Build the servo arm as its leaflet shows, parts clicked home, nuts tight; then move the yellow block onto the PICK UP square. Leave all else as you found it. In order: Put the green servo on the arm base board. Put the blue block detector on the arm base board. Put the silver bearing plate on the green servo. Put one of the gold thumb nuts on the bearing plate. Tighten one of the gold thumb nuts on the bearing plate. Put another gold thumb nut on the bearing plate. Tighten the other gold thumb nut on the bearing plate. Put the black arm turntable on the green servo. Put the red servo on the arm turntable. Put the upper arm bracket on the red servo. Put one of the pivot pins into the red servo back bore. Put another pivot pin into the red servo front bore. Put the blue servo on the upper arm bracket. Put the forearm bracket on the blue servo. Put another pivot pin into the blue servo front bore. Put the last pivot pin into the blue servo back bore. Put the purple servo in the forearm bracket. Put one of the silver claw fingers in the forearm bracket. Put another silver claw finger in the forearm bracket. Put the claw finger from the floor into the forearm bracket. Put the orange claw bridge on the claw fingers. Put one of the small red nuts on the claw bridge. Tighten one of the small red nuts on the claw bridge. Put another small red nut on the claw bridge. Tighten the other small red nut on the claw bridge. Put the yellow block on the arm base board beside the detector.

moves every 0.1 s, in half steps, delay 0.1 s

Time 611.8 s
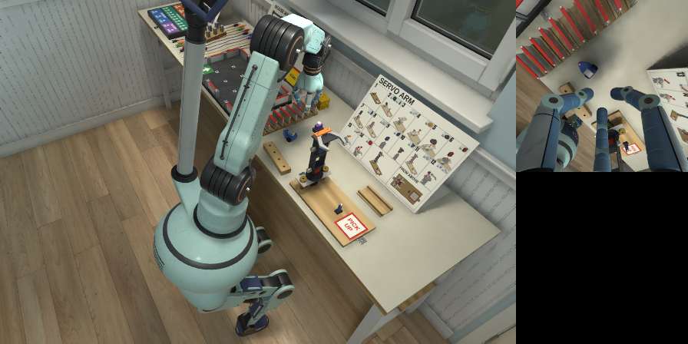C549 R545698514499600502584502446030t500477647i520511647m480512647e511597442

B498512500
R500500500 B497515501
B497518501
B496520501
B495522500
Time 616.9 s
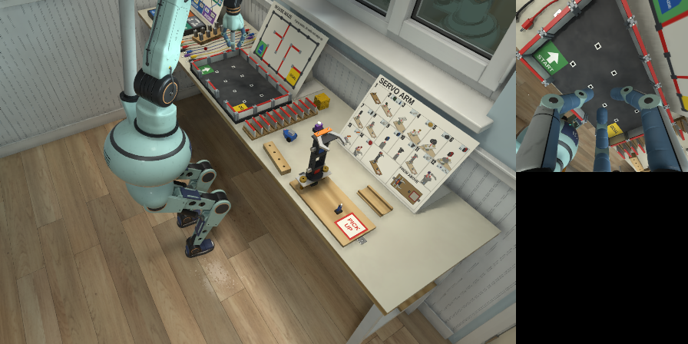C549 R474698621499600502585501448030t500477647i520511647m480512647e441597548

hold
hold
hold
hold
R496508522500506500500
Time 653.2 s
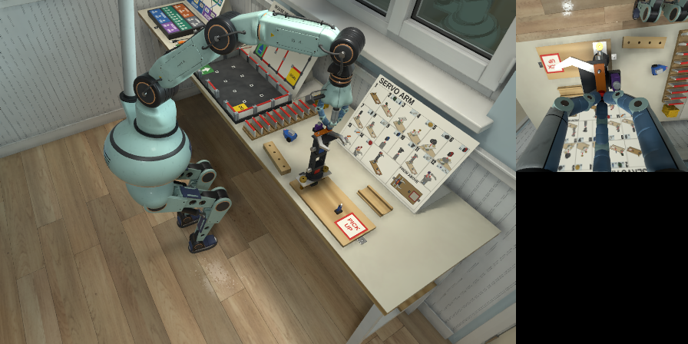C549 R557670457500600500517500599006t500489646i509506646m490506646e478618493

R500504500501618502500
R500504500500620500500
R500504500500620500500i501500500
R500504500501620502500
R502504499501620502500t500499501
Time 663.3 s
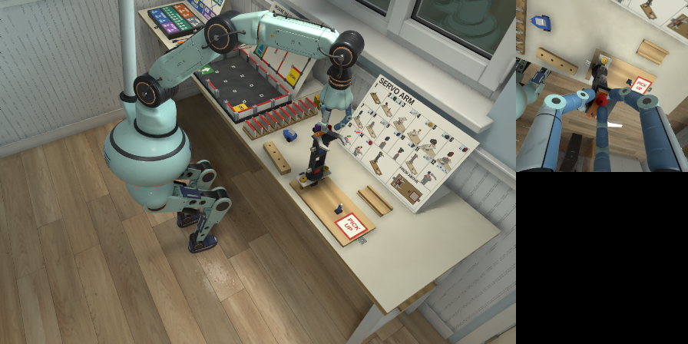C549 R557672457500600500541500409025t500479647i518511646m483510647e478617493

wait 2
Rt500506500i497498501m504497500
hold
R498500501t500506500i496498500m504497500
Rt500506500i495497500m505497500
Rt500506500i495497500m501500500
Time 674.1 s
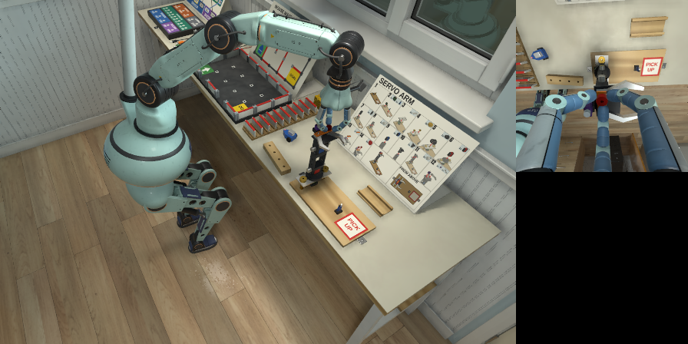C549 R557672457500600500497500400020t500482646i516509646m486511646e478617493

Ri501501501m497500501
Rt500498501i502501501
hold
Ri501501500
Rm499500500
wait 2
R500500500500486500500
R500500500499470498500
R500500500499456498500
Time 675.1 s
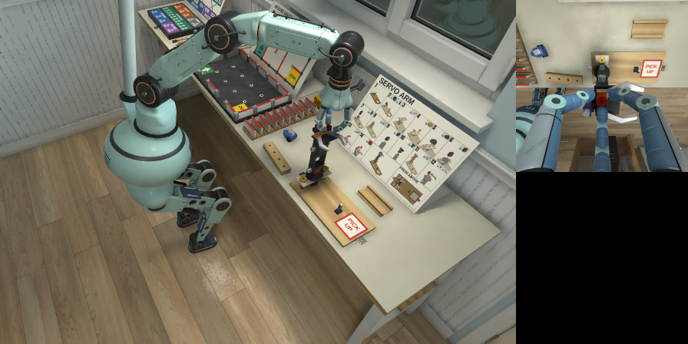C549 R557673457500600500505500400025t500480647i517510647m483511646e478617493

R498498501500450500500
R500498500500456500500
R500500500500468500500
R500500500500482500500
Rt500505500i496498500m504497500
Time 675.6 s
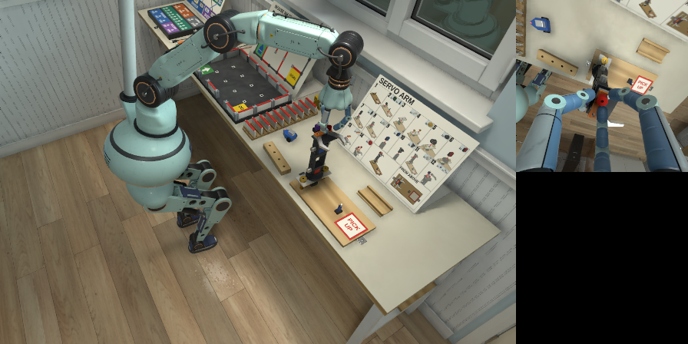C549 R556672457500600500539500408025t500480647i517510647m483511646e477617493

hold
Rt500505500i496498500
Rt500505500i496498500m504497500
Rt500505500i496498500m504498500
Rt500501499i498499499m502499499
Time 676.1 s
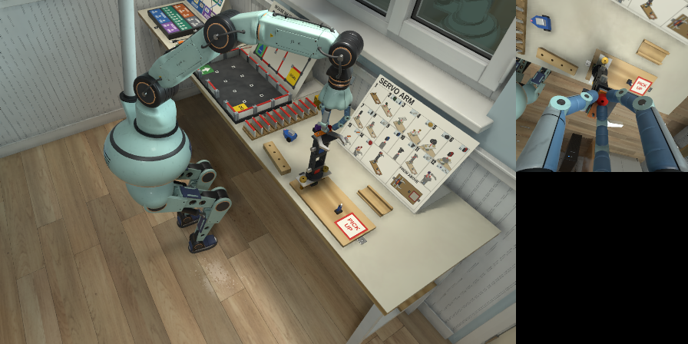C549 R556672457500600500542500409016t500485647i514508647m486508647e477617493

Rt500507496i490494494m510494494
Rt500514492i482489488m518490488
R500500500500502500500t500518489i478487484m522487484
R500500500500514500500t500518490i479488485m522488485
R500498500500530500500i479489486
R500498500500542500500t500516491
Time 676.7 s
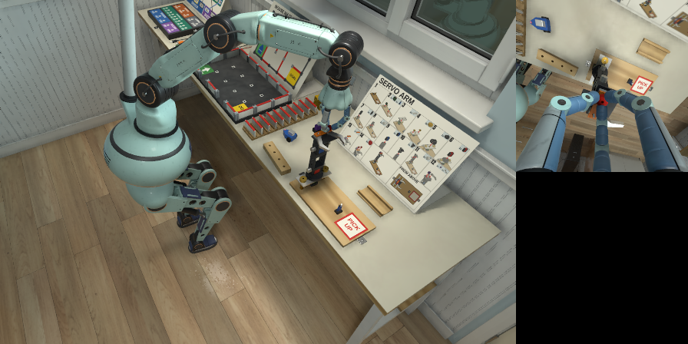C549 R556673457500600500537500407011t500487646i512506645m488507646e477617493

R500498500500550500500m521487486
R500498500500544500500
R500498500500532500500i477493486m519484485
R500498500500518500500i476495487m518483486
Rt500512494i481496491m515488490
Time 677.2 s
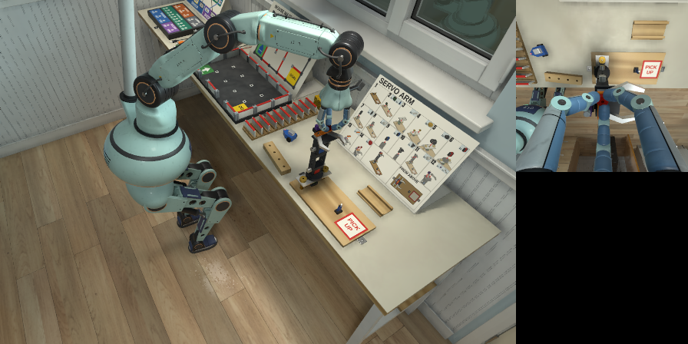C549 R557673457500600500500500400011t500488645i513503645m490510646e478617493

Rt500504498i494498497m505495497
Rt500499500i501500500m500501500
Rt500497500i503501500m498502500
Rt500496500i503502500m497502500
hold
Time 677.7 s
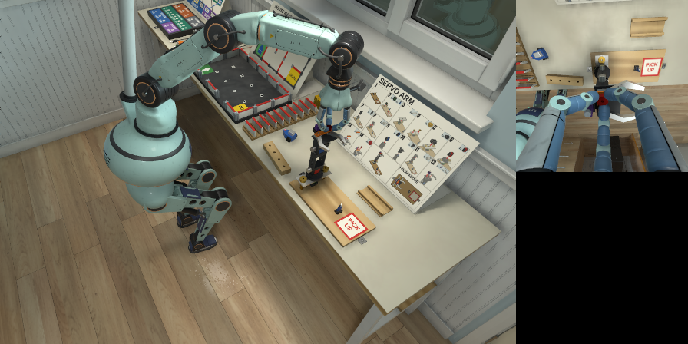C549 R557672457500600500497500400015t500485646i516504646m488511646e478617493

Rm498501500
Rt500498500i501503500m497500500
Rt500498500i500504500m497499500
Rt500498500m497499500
Rt500498501
Ri500501501m498499501
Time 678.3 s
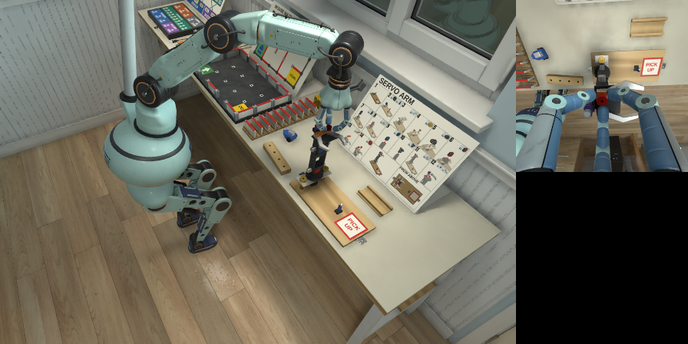C549 R557672457500600500497500400023t500481646i517509646m483511646e478617493

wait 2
Ri500501500
R500496500
R500480500
R499464502
R496460507
R492466515500498500500t500497500i503501500m498501500
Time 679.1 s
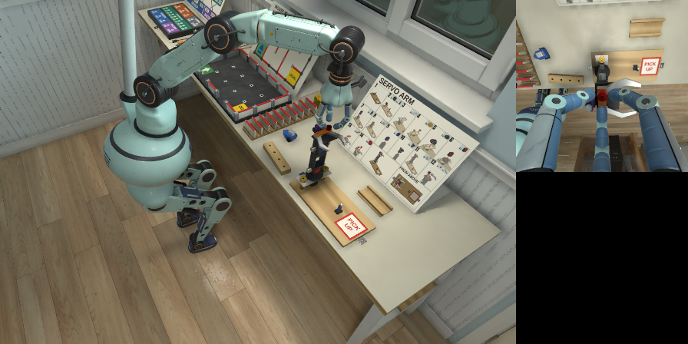C549 R556668457500600500497500400025t500480647i517510647m482510647e478617493

R482486534500492500500
R470504556500488500500
R459514577500486500500
R454518589500484500500
R450520592500484500500
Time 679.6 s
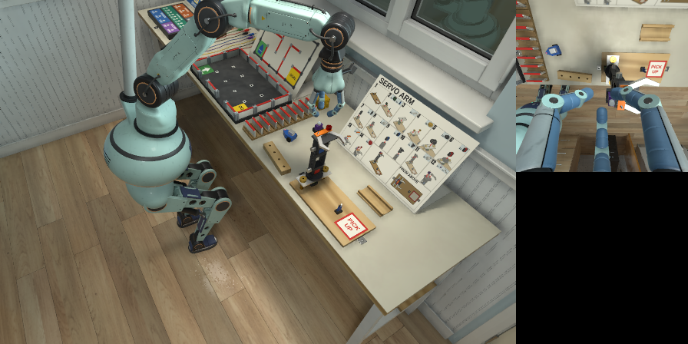C549 R550666468500600500505500400030t500477647i520511647m480511647e469607502

R450520592501484502500
R452520592501484502500
R452518590500484500500
R452518590502482499500
R450520592502482501500
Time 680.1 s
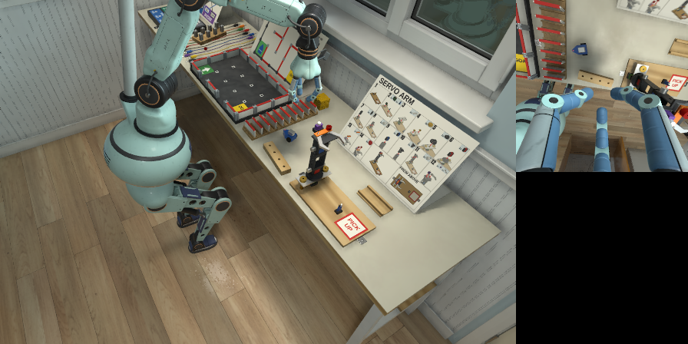C549 R538671491500600499519499402031t500477647i520511647m480511647e452596516

R450520592502484501500
R452520592501484502500
R452520592500482500500
R450520592502482499500
R450520590502484501500
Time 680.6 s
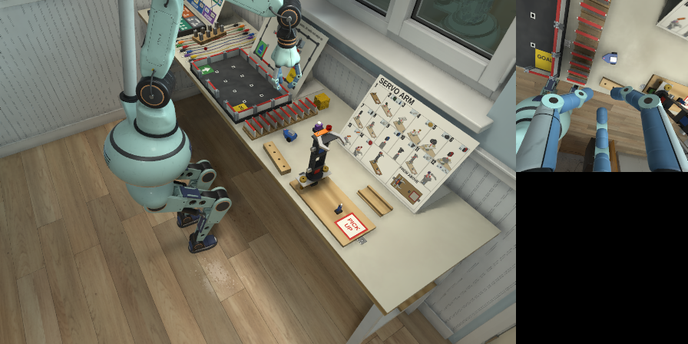C549 R524676516500600499535499406031t500477647i520511647m480511647e438590523

R452520590502484501500
R452520592502484501500
R452520592502484501500
R452520592500482500500
R452520590500482500500
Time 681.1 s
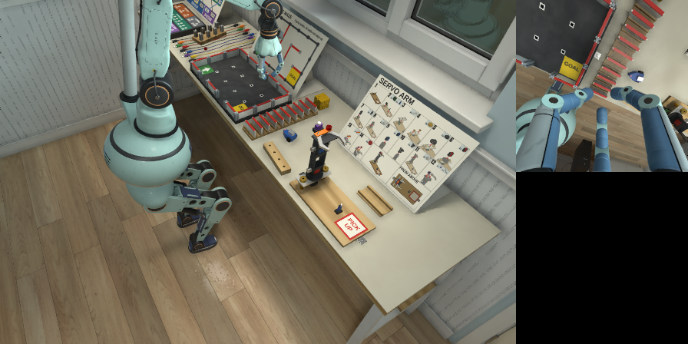C549 R510682542500600499550499413031t500477647i520511647m480511647e430588523

R452518590502484501500
R452520592502484501500
R453520594502484501500
R453520594502484501500
R452520592502482501500
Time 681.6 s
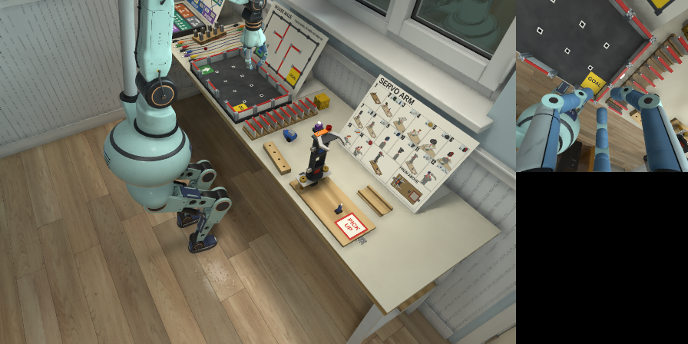C549 R495688569501600499564499423031t500477647i520511647m480511647e430588524

R457520584502484501500
R473512553502490501500
R491504519
hold
R502500499
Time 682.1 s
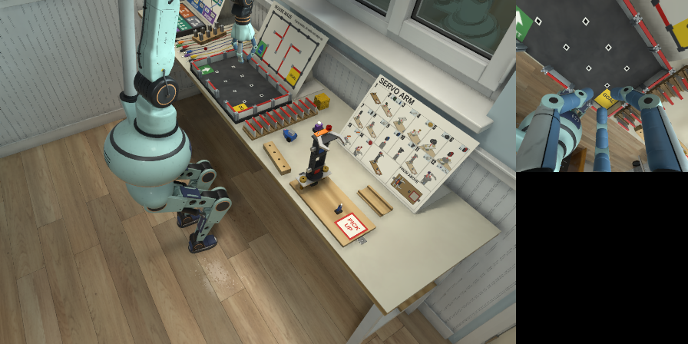C549 R486692586500600500573499431031t500477647i520511647m480511647e433590528

hold
hold
R479508539500494500500
R459518579500486500500
R451522596500482500500
